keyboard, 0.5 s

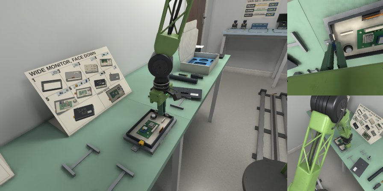R 50 424 519, 0 100 0, -58 0 -82, 10. Base. Camera 1246, -4 52 85, 100 8 0

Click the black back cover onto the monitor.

> r7 z15
